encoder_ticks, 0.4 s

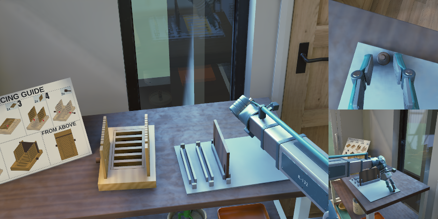R joints 76 84 80 68 -35 -82 89, 78 -630 29, -54 -19 -82, -33 94 0, 34. Torso joints 649. Base. Camera 591 770 1208, -7 -81 -58, -99 12 -4
2908,3004,80,68,1647,1114,3066,34,649,0,0,2048

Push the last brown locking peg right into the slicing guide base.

2909,3003,80,68,1647,1114,3065,0,649,0,0,2048
